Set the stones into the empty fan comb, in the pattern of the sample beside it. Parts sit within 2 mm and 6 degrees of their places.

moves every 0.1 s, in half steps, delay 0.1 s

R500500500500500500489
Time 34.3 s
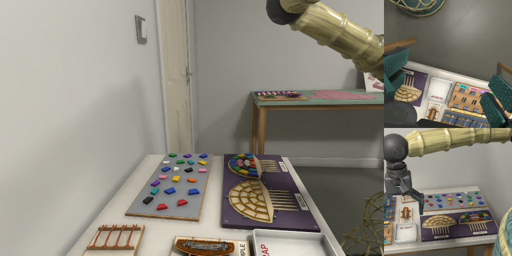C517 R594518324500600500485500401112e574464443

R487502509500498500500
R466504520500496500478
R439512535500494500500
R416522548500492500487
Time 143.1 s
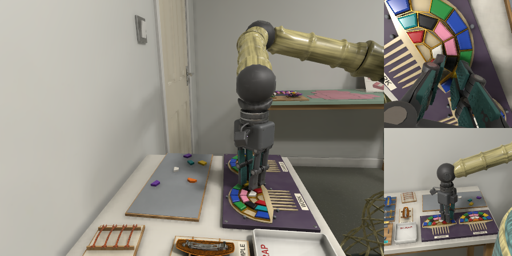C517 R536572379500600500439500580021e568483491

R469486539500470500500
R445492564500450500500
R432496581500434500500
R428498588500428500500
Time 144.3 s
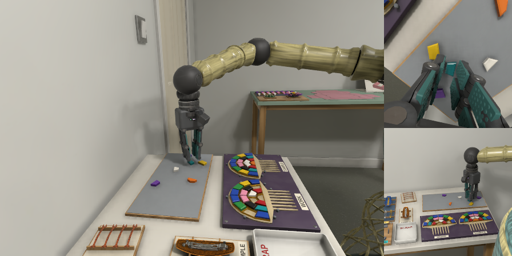C517 R498573424500600500407500464021e574496516

hold
R502498501500498500500
hold
hold
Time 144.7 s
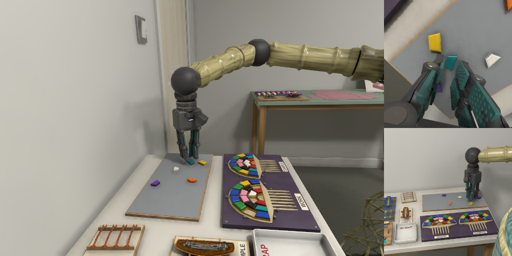C517 R496574426500600500409500459021e574497517

R499508498502498501500
R497516497502496501500
R499516498
R501510498
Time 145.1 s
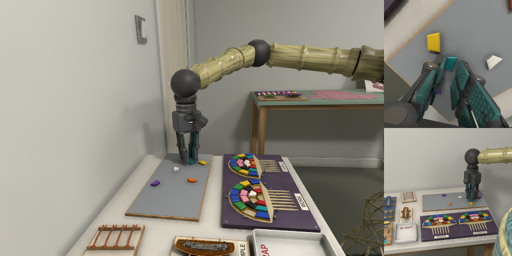C517 R496576425500600501410500457021e573498516

R501504498
R501502498500500500491
hold
hold
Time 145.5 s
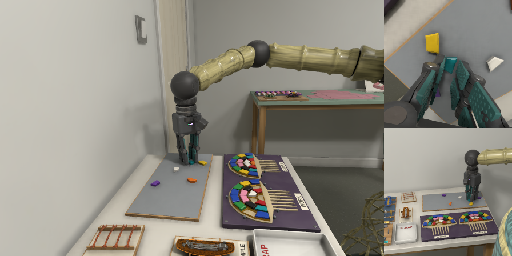C517 R496577425500600500410500457017e573499516

hold
R500496500
R500486500
R503474497500504500500e505492505
R520474481500522500500e502490501
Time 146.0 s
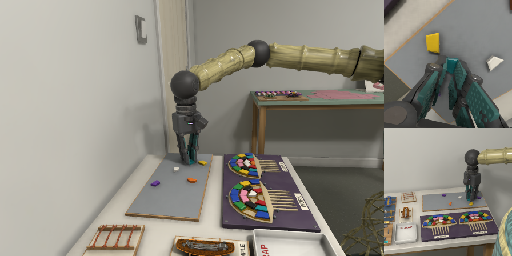C517 R496576425500600500410500457015e573498516

R537482463500542500500e500476492
R553486444500562500500e504428472
R564486433500574500500e506398456
R569486430500580500500e506414456
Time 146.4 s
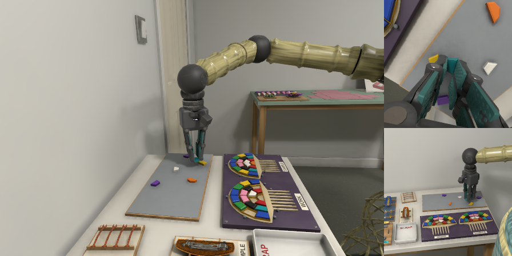C517 R503572418500600500401500485015e574490513

R569490430498584499500
R568496432498584499500
R569496430498582499500
R571498428499582498500
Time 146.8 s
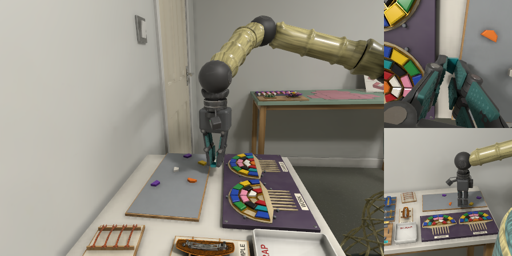C517 R518570404499600500410499544015e574475504

R571502428499582498500
R570506428500584500500
R567506431500582500500
R557506443500566500500
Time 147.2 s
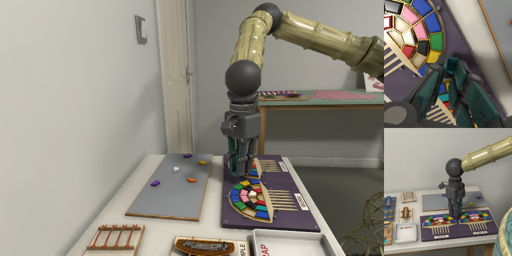C517 R534571388500600500453500588015e575466492

R539508463498546499500
R517506482498524499500
hold
hold
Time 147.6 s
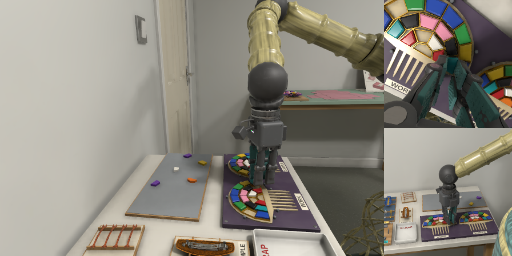C517 R543572380499600500487500599015e575461483

hold
R502504501
R500508500
R500508500
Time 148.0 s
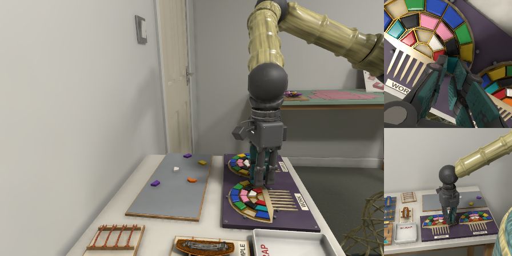C517 R543573380500600500487500599015e575461483

R500506500
hold
R500502500500500500510
R500500500500500500506
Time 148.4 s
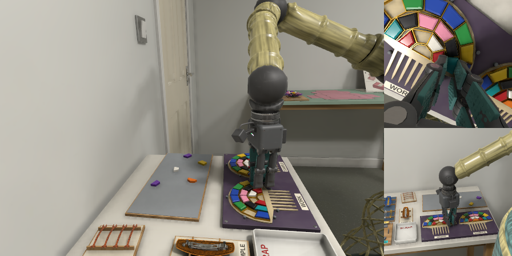C517 R543574380500600500487500599015e575462483

hold
hold
hold
R500488500
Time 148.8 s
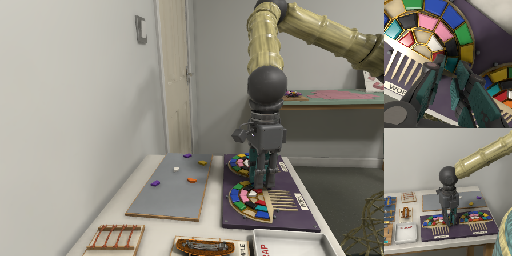C517 R543574380500600500487500599021e575462483

R498476501500498500500
R480478513500484500500
R455488529500466500500
R424494550500446500500
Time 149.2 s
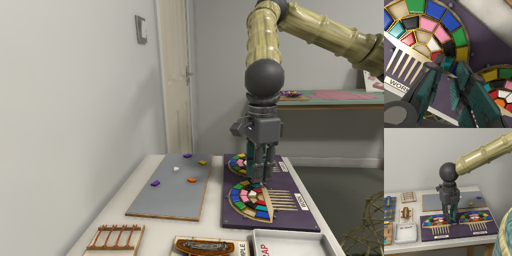C517 R540570381500600500479500598021e575461484

R405494561500432500500
R397496567500424500500
R397502567502422501500
R395508567502422501500
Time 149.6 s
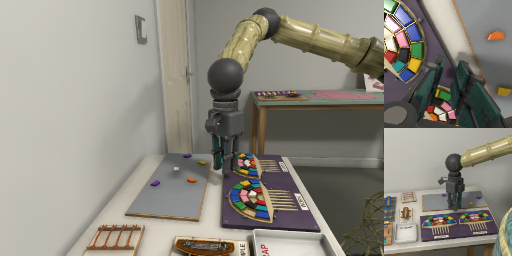C517 R519569394500600500434501575021e573471495

R395510567500422500500
R397514567499424502500
R402516562501428502500
R422516549501440502500
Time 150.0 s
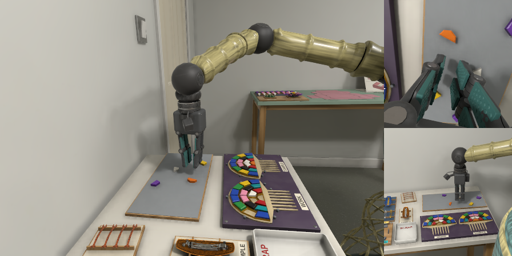C517 R496571409501600500404501527021e570484500

R448514531501458502500
R473508515499478502500
hold
hold
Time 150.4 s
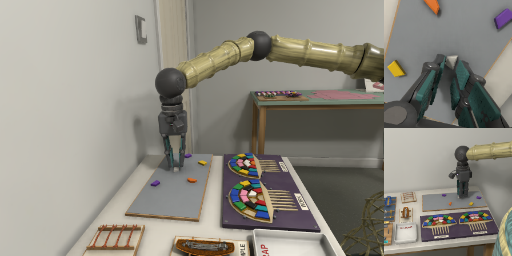C517 R486574415501600500400501501021e569491500

hold
hold
hold
R501508498
R501514498
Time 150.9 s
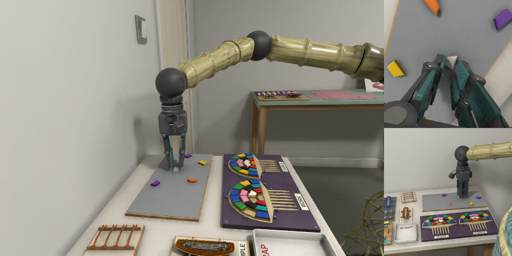C517 R486574415500600500400500501021e569491500

R500516500
R500510500
hold
R501500498502500501491
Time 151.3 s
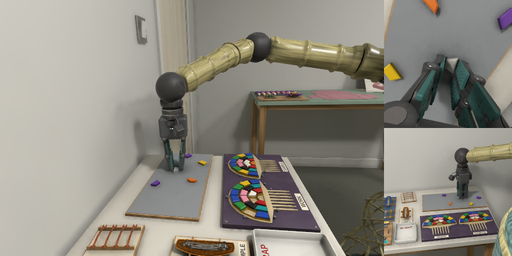C517 R486577415500600500400500501021e568492499

hold
R500500500
hold
R500498500
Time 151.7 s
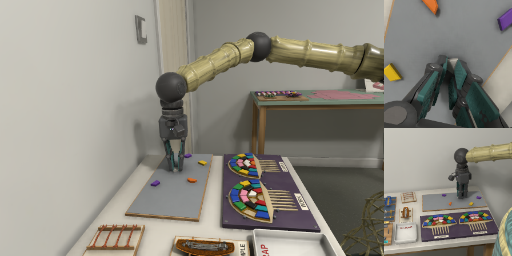C517 R486577414500600501400500501015e568492499

R500486500
R505474497
R519474482500498500500
R538482461500494500500
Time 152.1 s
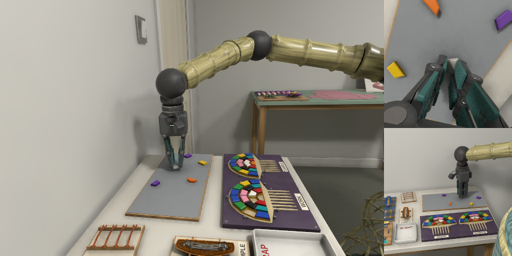C517 R487573414500600501400500501015e569491499

R561486438500490500500
R580484420498486499500
R588488414498484499500
R588492412501484498500
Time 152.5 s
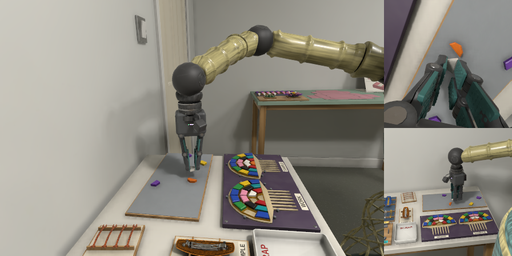C517 R501570400499600500400499493015e569486497

R588498412501486498500
R588500412501486498500
R586504414498486499500
R583508417498486499500
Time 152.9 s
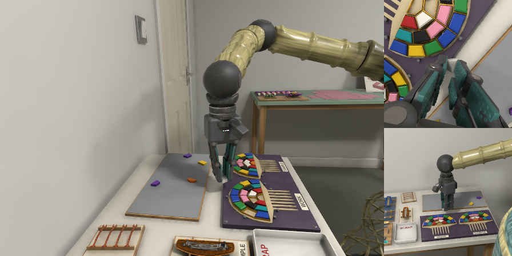C517 R521570382500600501402500482015e568482489

R565510435500488500500
R543508458501492498500
R520504481
R505502495498500499500
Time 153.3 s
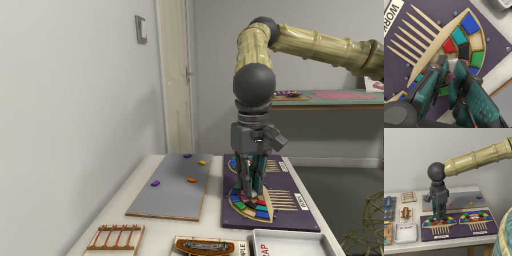C517 R533572369500600501403500474015e567481481

hold
hold
R500504500
R500508500
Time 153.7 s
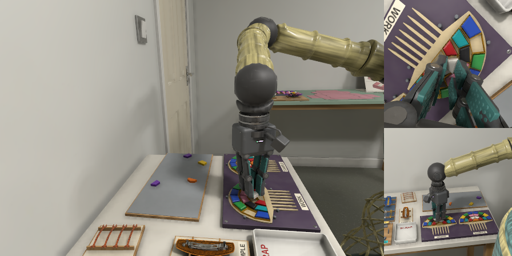C517 R533572369500600500403500475015e567481481

R500508500
R500506500
R500504500
R500502500500500500510
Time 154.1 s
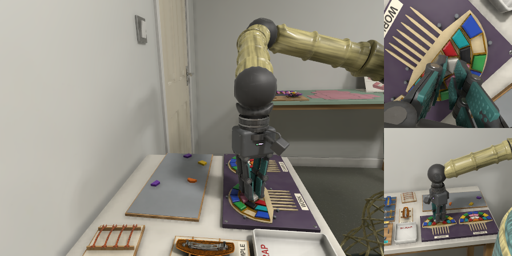C517 R533574369500600500403500475015e567482481

R501500498500500500509
hold
R500500500
R500498500
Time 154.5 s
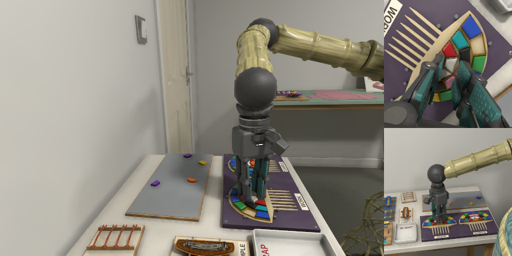C517 R533574369500600500403500475024e567482480

R500488500
R499476504
R490478522500494500500
R478486544500488500500
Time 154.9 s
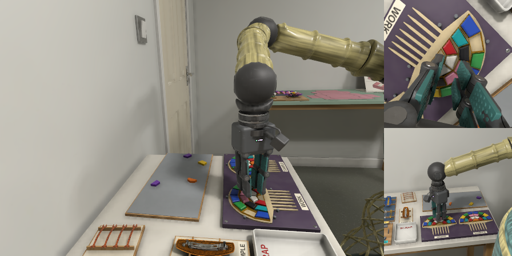C517 R533571370500600500403500474024e567481481

R462492572500482500500
R452494593500478500500
R449498602500474500500
R449502602500474500500
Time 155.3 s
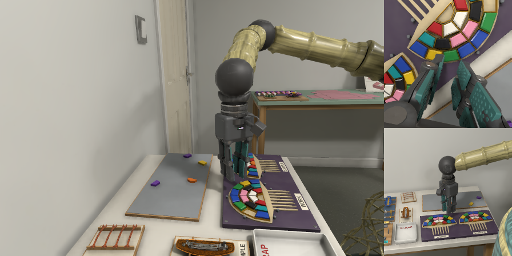C517 R524569386500600500408500461024e569482493

R447506602502474501500
R447510602502474501500
R447514602502474501500
R450516598500476500500
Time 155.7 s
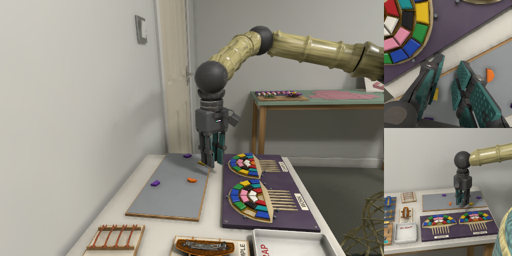C517 R512570408500600500418500443024e573486508

R462516577500482500500
R476514551502488501500
R488508522502494501500
hold
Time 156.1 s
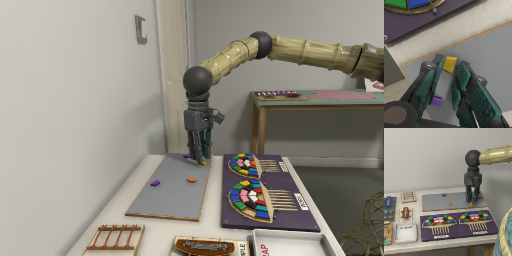C517 R505574423500600500426500433024e575490517

hold
hold
R501506498
R500514500500498500500
R500516500
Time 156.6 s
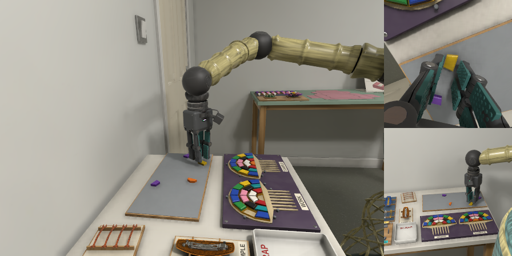C517 R505574423500600500426500433024e575490517

R500510500
R501504498
R501502498500500500490
R500500500
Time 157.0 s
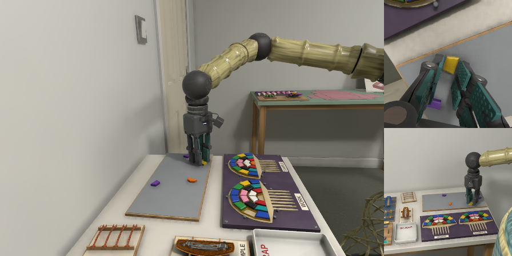C517 R505577423500600500426500433024e575491517

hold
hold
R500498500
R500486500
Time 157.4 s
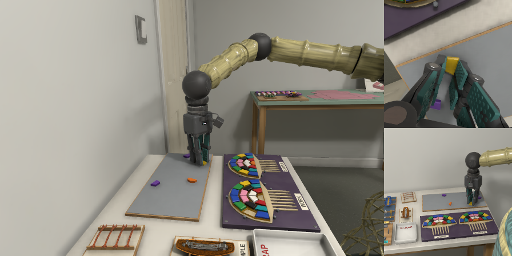C517 R505577423500600500426500433017e575491517

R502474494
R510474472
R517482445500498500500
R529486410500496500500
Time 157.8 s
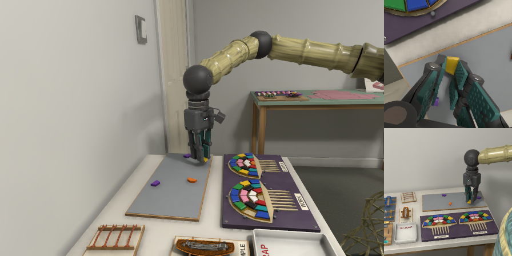C517 R506572419500600500426500432017e575489516

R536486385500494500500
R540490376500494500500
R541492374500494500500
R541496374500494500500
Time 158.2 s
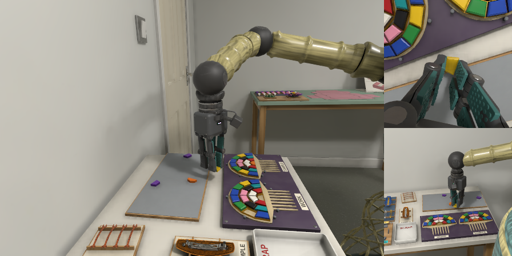C517 R514570395500600500429500429017e570487502

R538500376499494502500
R539506374498494501500
R539508380498494499500
R530510407
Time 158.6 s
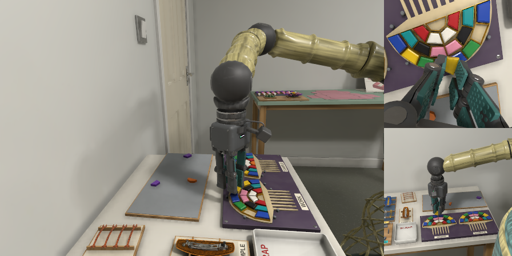C517 R523570368500600500432500426017e566486481

R519508439500496500500
R510504472
hold
hold
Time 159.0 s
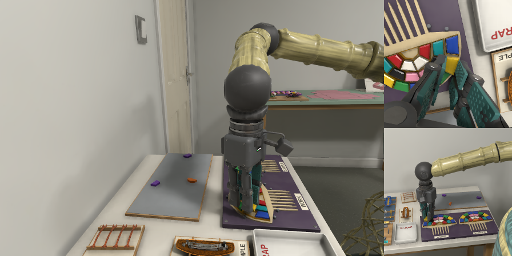C517 R527572357500600501434501425017e564488468

hold
R500504500
R501508498
R501508498
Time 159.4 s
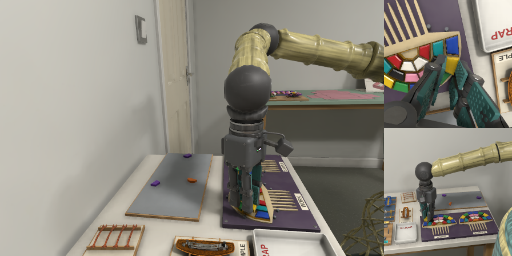C517 R527572357500600500434500425017e564488469

R500506500
hold
R502502501499500502510
R500500500500500500504
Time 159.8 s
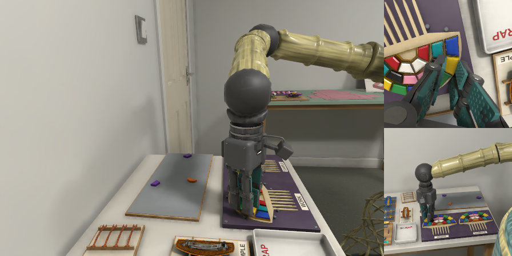C517 R527574357500600500434500425017e564489468

R500498500500500500500
R500488500
R499476504
R485476519500498500500
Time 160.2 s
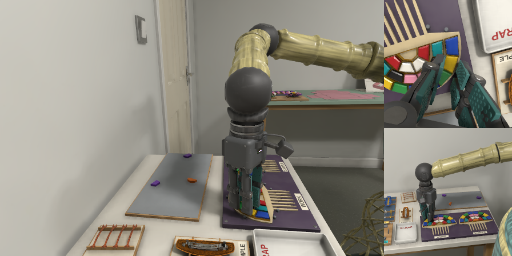C517 R527572357500600500434500425021e564488469

R469486539500494500500
R447494566500492500500
R434496583500490500500
R428500590500490500500
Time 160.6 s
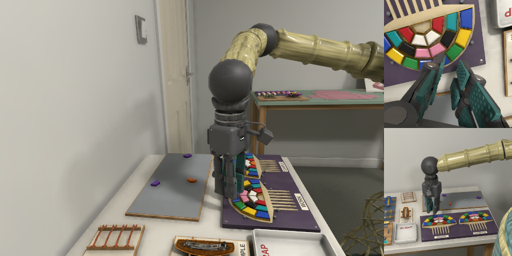C517 R518569367500600500438500422021e565487475

R425508591500490500500
R426514590500488500500
R429518586500488500500
R444518568502492501500
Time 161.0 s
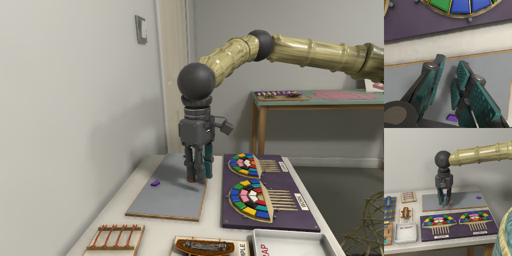C517 R502571387500600500445500417021e565491486

R465516544502496501500
R484508521
hold
hold
